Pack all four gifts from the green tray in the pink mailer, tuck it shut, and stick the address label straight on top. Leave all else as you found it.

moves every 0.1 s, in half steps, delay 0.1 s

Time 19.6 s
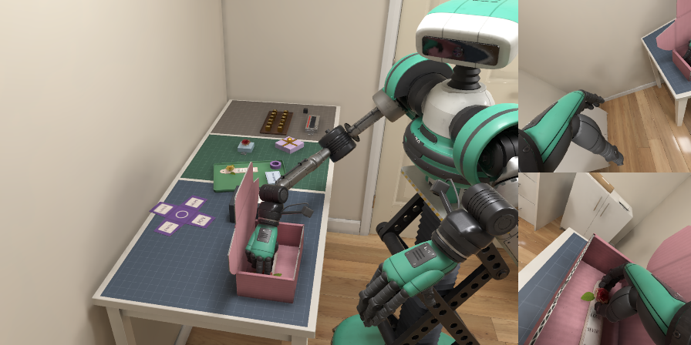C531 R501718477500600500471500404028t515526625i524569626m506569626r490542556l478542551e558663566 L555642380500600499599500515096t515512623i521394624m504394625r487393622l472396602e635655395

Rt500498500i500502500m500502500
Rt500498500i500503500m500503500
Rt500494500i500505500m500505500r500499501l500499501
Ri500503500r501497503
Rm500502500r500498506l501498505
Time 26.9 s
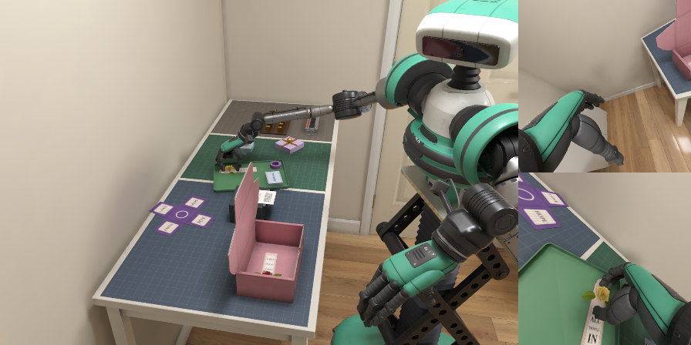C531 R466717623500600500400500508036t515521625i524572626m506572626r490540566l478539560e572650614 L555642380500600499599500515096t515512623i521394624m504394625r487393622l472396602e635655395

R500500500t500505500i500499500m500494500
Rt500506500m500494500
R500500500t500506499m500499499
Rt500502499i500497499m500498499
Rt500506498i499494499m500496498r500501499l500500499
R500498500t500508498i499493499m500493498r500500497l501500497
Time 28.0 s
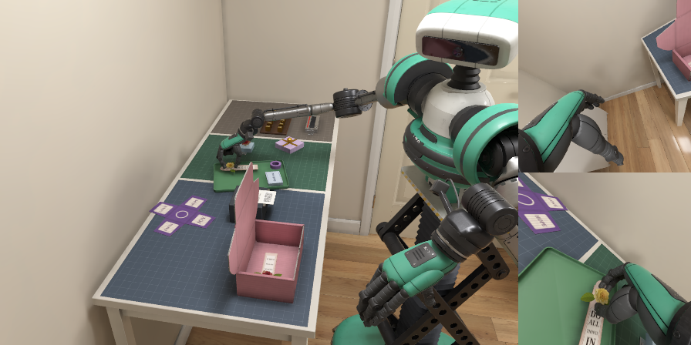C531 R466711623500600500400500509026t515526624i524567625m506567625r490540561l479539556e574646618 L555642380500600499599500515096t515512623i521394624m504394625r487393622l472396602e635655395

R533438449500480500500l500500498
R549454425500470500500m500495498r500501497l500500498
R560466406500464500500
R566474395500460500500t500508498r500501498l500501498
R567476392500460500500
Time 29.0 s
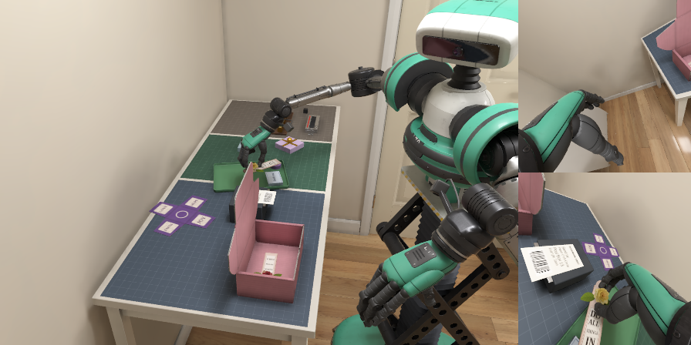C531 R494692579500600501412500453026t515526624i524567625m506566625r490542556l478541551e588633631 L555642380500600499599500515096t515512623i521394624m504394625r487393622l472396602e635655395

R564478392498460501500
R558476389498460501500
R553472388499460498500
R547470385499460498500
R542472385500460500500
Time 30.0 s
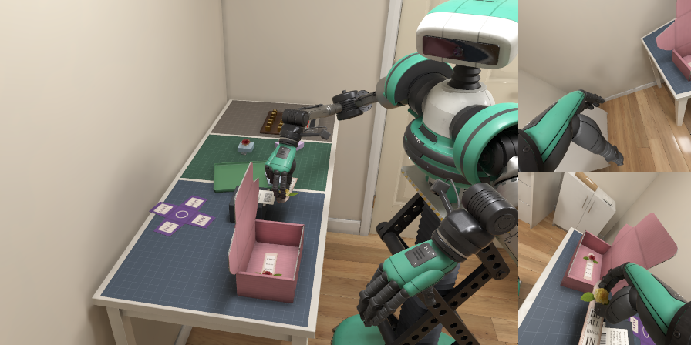C531 R515683520500600500463500407026t515526624i524567625m506566625r490543556l478541551e567653607 L555642380500600499599500515096t515512623i521394624m504394625r487393622l472396602e635655395

R490516376498462501500
R491516377498462501500
R491516380498464501500
R492514400500470500500
R494510427498478501500
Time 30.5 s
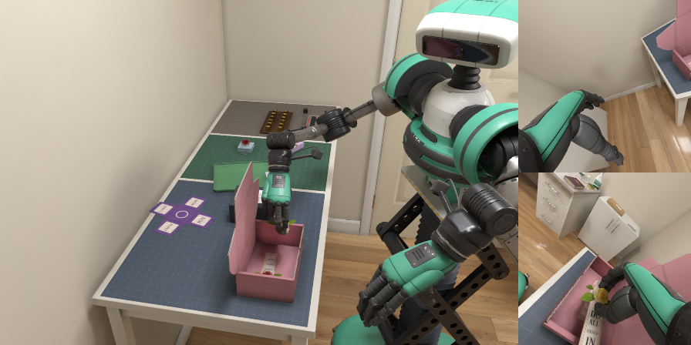C531 R512688489501600500497500400026t515526624i524567625m506566625r490543556l478541551e554656579 L555642380500600499599500515096t515512623i521394624m504394625r487393622l472396602e635655395

R496506461498488501500
hold
hold
hold
hold
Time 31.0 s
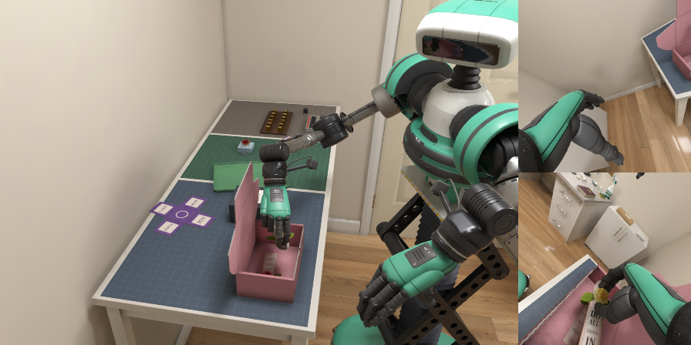C531 R511689482500600500505500400026t515526624i524567625m506566625r490543556l478541551e552655574 L555642380500600499599500515096t515512623i521394624m504394625r487393622l472396602e635655395

hold
R498516501500498500500
R500536503500496500500
R500562503500496500500
R498576501
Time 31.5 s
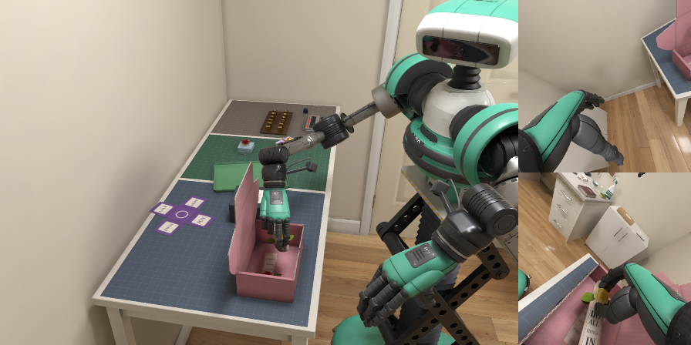C531 R511693482500600500506500400026t515526624i524567625m506566625r490543556l478541551e554657573 L555642380500600499599500515096t515512623i521394624m504394625r487393622l472396602e635655395

R500584500
R500578500
R500566500
R500550500
R500534500
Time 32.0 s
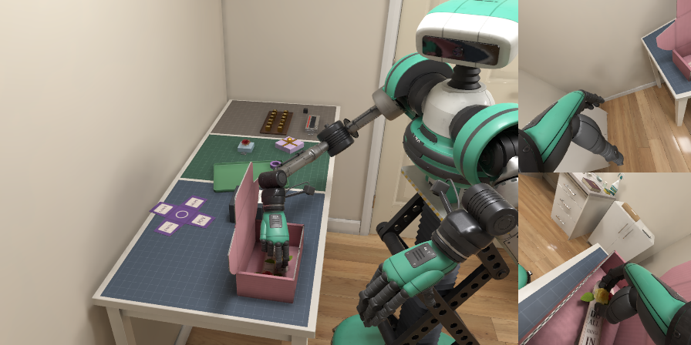C531 R511713483501600500507500400026t515526624i524567625m506566625r490543556l478541551e558662571 L555642380500600499599500515096t515512623i521394624m504394625r487393622l472396602e635655395

R500522500t499506499m500497499
R501512502t500502500i500499500m500499500
Rt500499500i500501500m500501500
Ri500502500m500501500
R500498500t500498500i500502500m500502500
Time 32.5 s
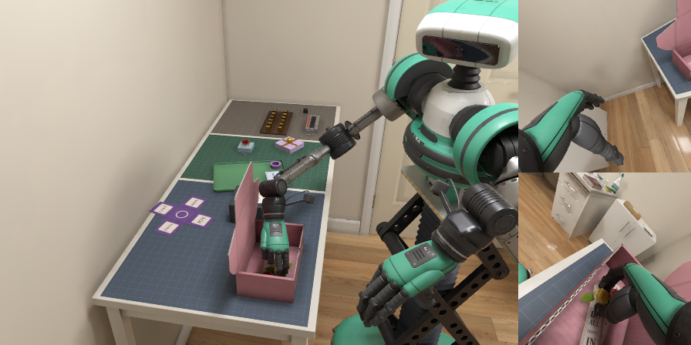C531 R511717483500600499507499400029t515524624i524568625m506567626r490543556l478541551e558663571 L555642380500600499599500515096t515512623i521394624m504394625r487393622l472396602e635655395

Rt500498500i500503500m500503500
Rt500495500i500505500m500507500r500499501l500499501
Rr500499502l501498503
Ri500503500r500498506l501498505
Rr500499504
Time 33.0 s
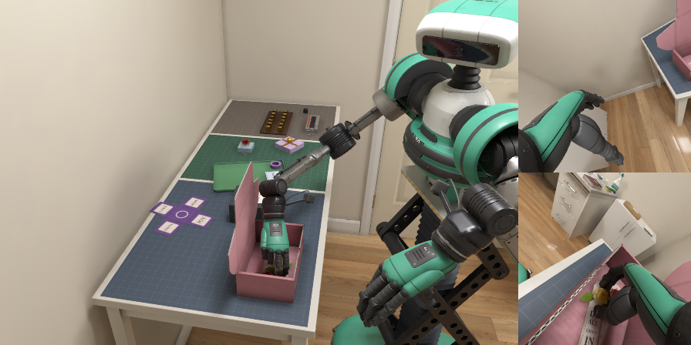C531 R511717483500600500507499400039t515520624i524574625m506574626r490542557l478540553e558663571 L555642380500600499599500515096t515512623i521394624m504394625r487393622l472396602e635655395

Rr500497504
Rr500499505l500500502
hold
Rr500501503l500500502
hold
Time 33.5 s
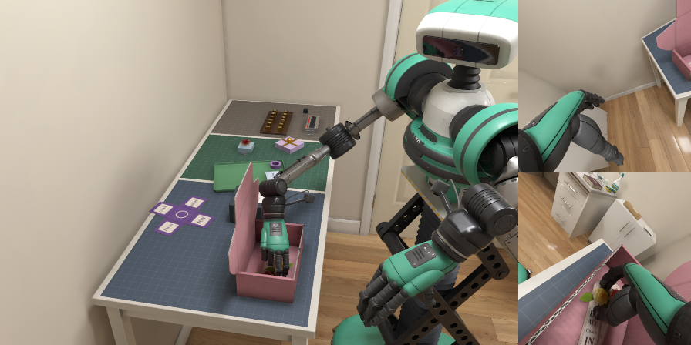C531 R511717483500600499507499400041t515519624i524574625m506575626r490540565l478539558e558663571 L555642380500600499599500515096t515512623i521394624m504394625r487393622l472396602e635655395

R500498500r500500501l501500502
R500486500
R500470500
R500446500e485482513
R501426502
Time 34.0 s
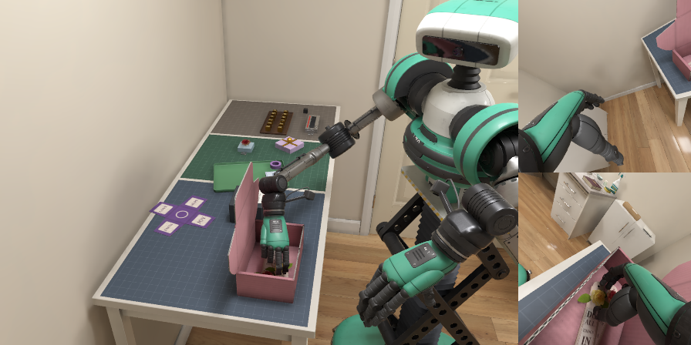C531 R511711482500600500507500400041t515519624i524574625m506575626r490540566l479539559e557661572 L555642380500600499599500515096t515512623i521394624m504394625r487393622l472396602e635655395

R502410509500502500500
R505408522500506500500t500497500i500503500m500502500
R511430551500516500500t500492500i500509500m500508500
R517458580499526498500t500489500i500511500m500510500
R520482603500534497500
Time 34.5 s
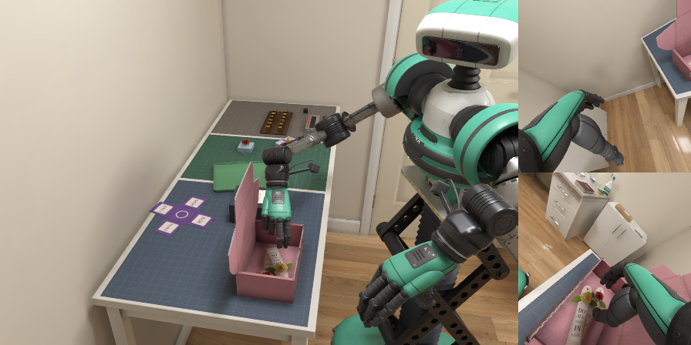C531 R513693492499600500496500400055t515512624i524582625m506582626r490540566l479539559e557658584 L555642380500600499599500515096t515512623i521394624m504394625r487393622l472396602e635655395

R522490614500536497500
R522494617500538500500
R519496617500538500500
R511498616502538499500
R504502617500538497500e562448594
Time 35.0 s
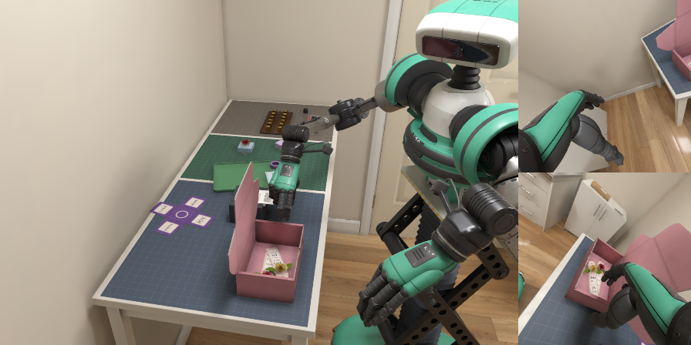C531 R518691521499600500463499407063t515508624i524586625m506585626r490540566l479539559e573654612 L555642380500600499599500515096t515512623i521394624m504394625r487393622l472396602e635655395

R498504616500538497500
R496504618500538500500
R495502619500538500500
R495502619502538499500
R494504617502538499500
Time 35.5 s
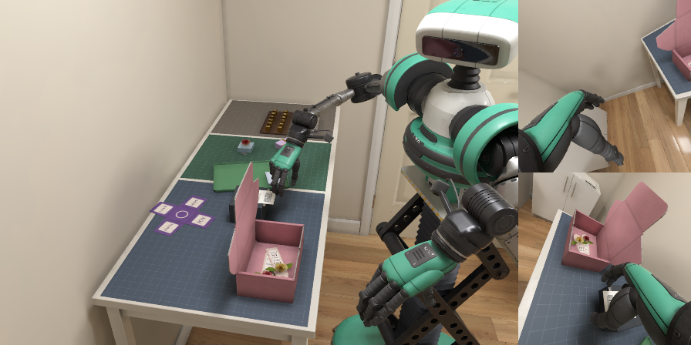C531 R518691551500600500433500425063t515508624i524586625m506585626r490540566l479539559e589633632 L555642380500600499599500515096t515512623i521394624m504394625r487393622l472396602e635655395

R494508614500538500500
R488514614499538498500
R481520612499538498500
R476524611502538499500
R474528613502538499500
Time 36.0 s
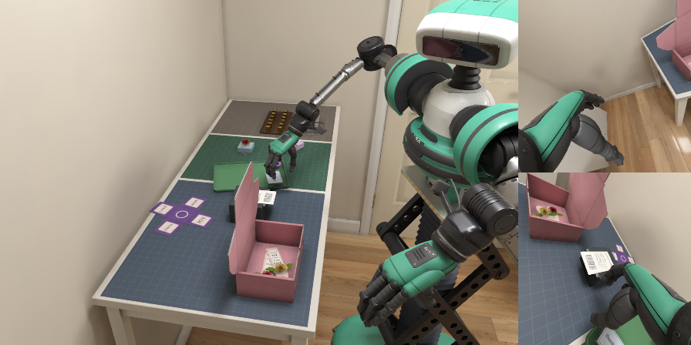C531 R514695580500600499412500452063t515508624i524586625m506585626r490540566l479539559e595608636 L555642380500600499599500515096t515512623i521394624m504394625r487393622l472396602e635655395

R474528613500538500500
R475528607500538500500
R479522588500532500500
R484516565502522499500
R492508538502512499500
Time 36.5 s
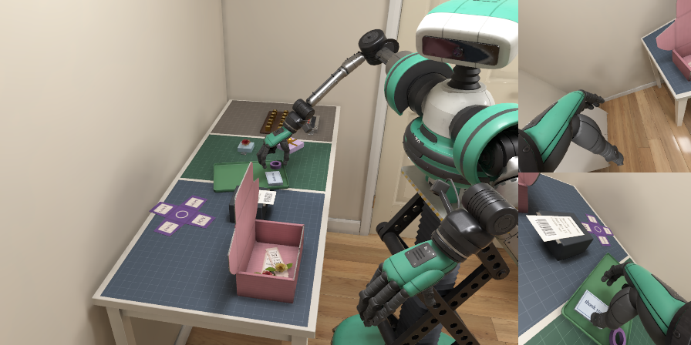C531 R509701604500600499402500480063t515508624i524586625m506585626r490540566l479539559e596605636 L555642380500600499599500515096t515512623i521394624m504394625r487393622l472396602e635655395

hold
hold
hold
hold
hold
R500532503500506500500t500498500i500502500m500503500
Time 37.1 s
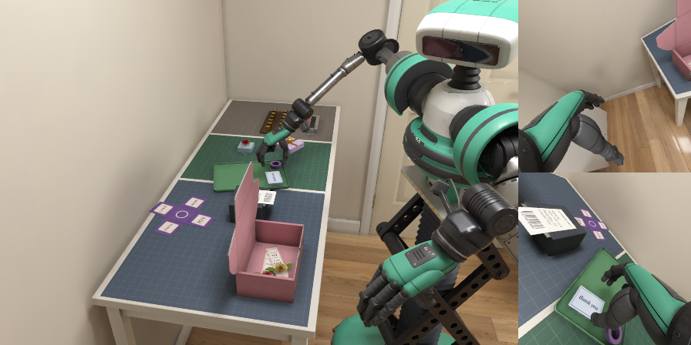C531 R509702606500600500402500482063t515508624i524586625m506585626r490540566l479539559e596605636 L555642380500600499599500515096t515512623i521394624m504394625r487393622l472396602e635655395

R502560506500512500500
R504568505500512500500m500502500
R501550504500508500500
R500538503
R500530500
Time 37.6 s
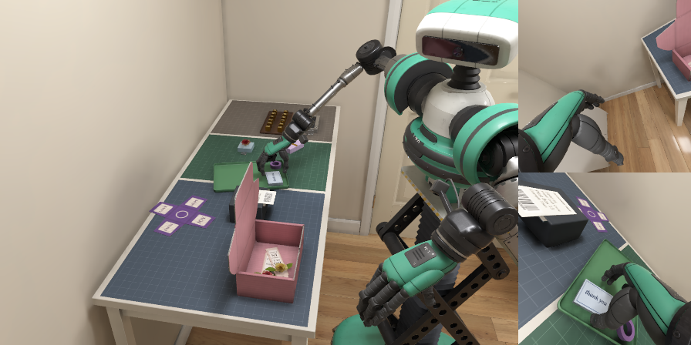C531 R509714607500600500401500489067t515506624i524588625m506588626r490540566l479539559e595616636 L555642380500600499599500515096t515512623i521394624m504394625r487393622l472396602e635655395

R502518499
hold
R500500500
Rt500503500i500497500m500497500
Rt500505500i500495500m500495500
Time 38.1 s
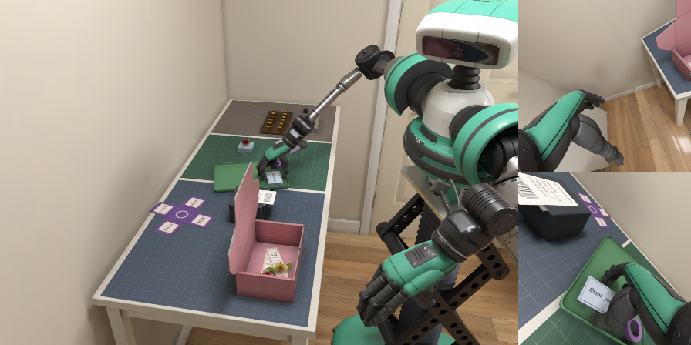C531 R509717607500600500401500489066t515507624i524587625m506587626r490540566l479539559e595618636 L555642380500600499599500515096t515512623i521394624m504394625r487393622l472396602e635655395

Rt500505500i500495500m500495500
Rt500505500i500495500m500495500
Rt500504500i500495500m500495500
Rt500504500i500495500m500495500
Rt500499500i500495500m500498500
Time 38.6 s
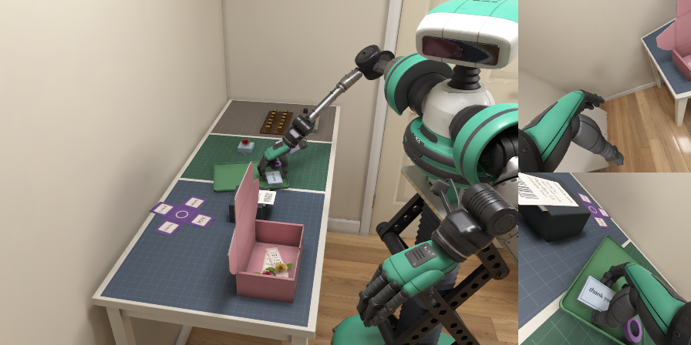C531 R509717607500600500401500489052t515512624i524579625m506580626r490540566l479539559e595618636 L555642380500600499599500515096t515512623i521394624m504394625r487393622l472396602e635655395

Rt500503500i500499500
Rt501509500i499498500m500497499r500500498l500500498
Rt501514499i499497500m500495499r500500497
Rt501512499l501500497
Rt500512498i500493499m500493498r500500497
Rr500500497l501501497
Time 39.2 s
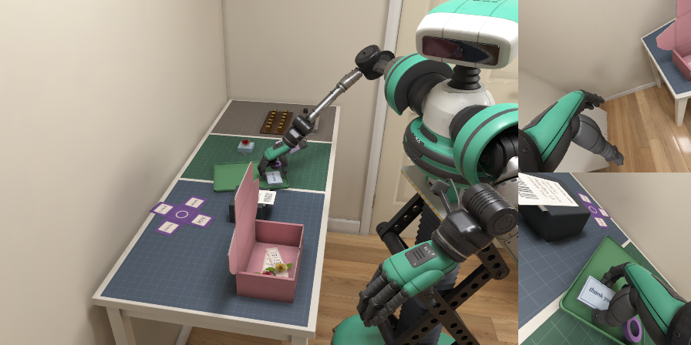C531 R509717607500600500401500489050t515514624i524579626m506579625r490540563l479539557e595618636 L555642380500600499599500515096t515512623i521394624m504394625r487393622l472396602e635655395

Rr500500497
Rr500500497l500500498
R500498500r500500497l500500498
R500488500
R500474500
R500452497t501513499r500501498l500501499
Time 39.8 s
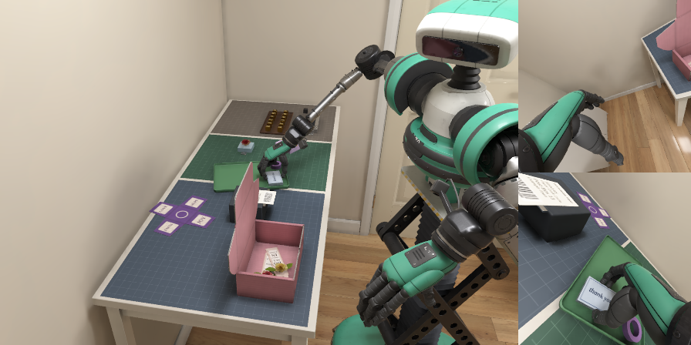C531 R509716607500600500401500489050t515513624i524578625m507579625r491540559l479540553e595616636 L555642380500600499599500515096t515512623i521394624m504394625r487393622l472396602e635655395

R501434494
R504428473
R506432448500502500500m499494499r499501499l500501499
R507446418
R509458399500504500500
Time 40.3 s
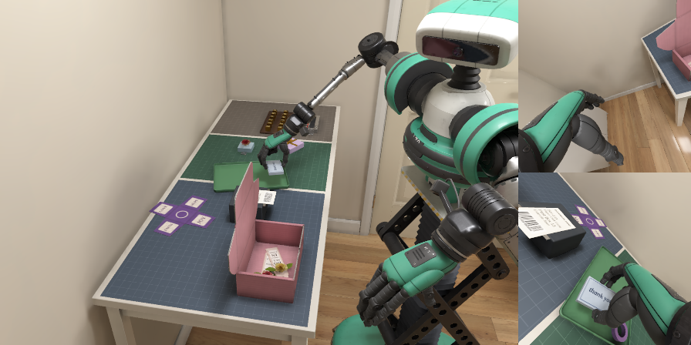C531 R510700600500600500400500491050t515514624i524578625m506579625r490541557l479541551e597607636 L555642380500600499599500515096t515512623i521394624m504394625r487393622l472396602e635655395

R512466386499504498500m500494499r500502499
R511466385499506498500
R511468385
R511472385498504501500
R509480383500506500500e453618459
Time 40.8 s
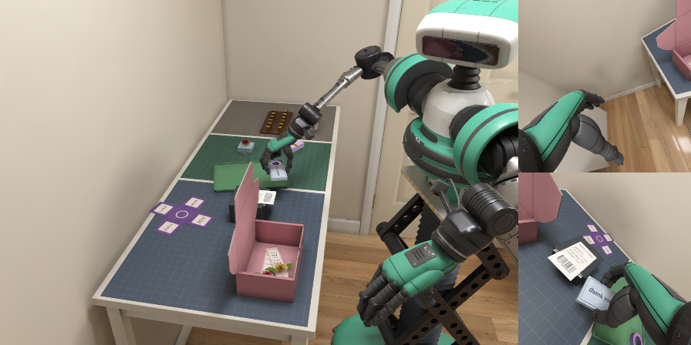C531 R512692571500600500400500494050t515514624i524578625m506579625r490543556l478542551e591626634 L555642380500600499599500515096t515512623i521394624m504394625r487393622l472396602e635655395

R511488382500506500500
R512492380500504500500
R512494380499504498500
R509492380499506498500
R507494380
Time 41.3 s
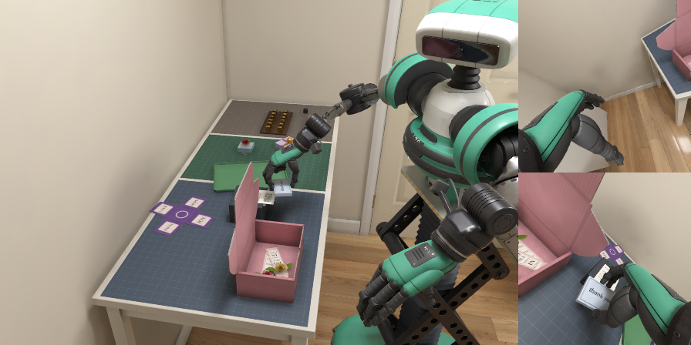C531 R514689540500600500400500498050t515514624i524578625m506579625r490543556l478542551e576654614 L555642380500600499599500515096t515512623i521394624m504394625r487393622l472396602e635655395

R495496382500504500500
R484498383500504500500e441534385
R471500387500504500500e444520386
R464502392500504500500e453508391
R469504409e466502409
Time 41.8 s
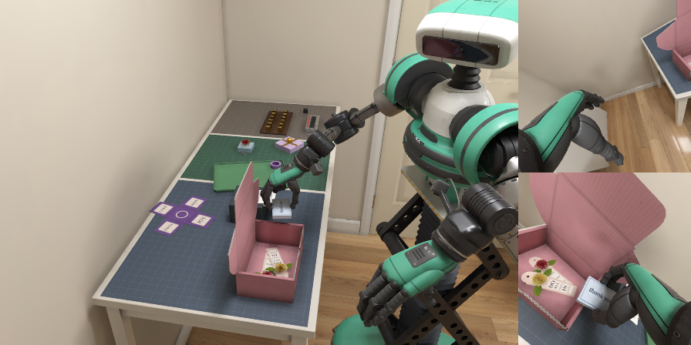C531 R510688511500600500400500502050t515514624i524578625m506579625r490543556l478542551e561662585 L555642380500600499599500515096t515512623i521394624m504394625r487393622l472396602e635655395

R475500432498502501500
R486502465
hold
hold
hold
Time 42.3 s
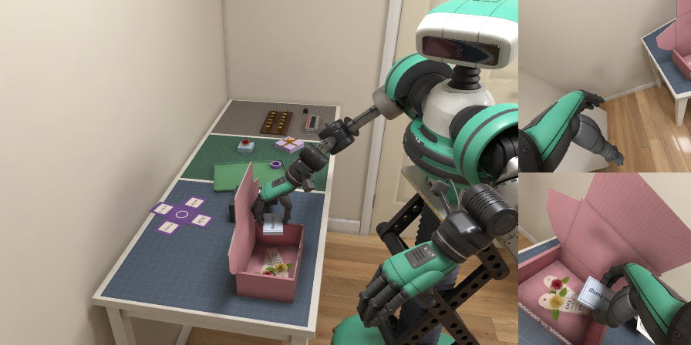C531 R505689499500600500400500504050t515514624i524578625m506579625r490543556l478542551e558662576 L555642380500600499599500515096t515512623i521394624m504394625r487393622l472396602e635655395

hold
hold
R500514500
R500534500
R501560502
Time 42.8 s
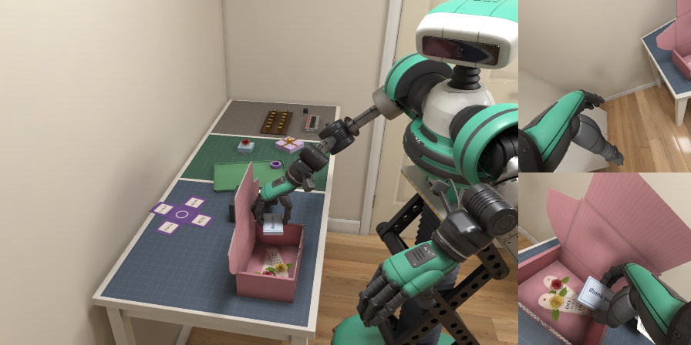C531 R506691499500600500400500503050t515514624i524578625m506579625r490543556l478542551e559663577 L555642380500600499599500515096t515512623i521394624m504394625r487393622l472396602e635655395

R500576503
R501582502
R500576500
R499562498e510510499
R500548500
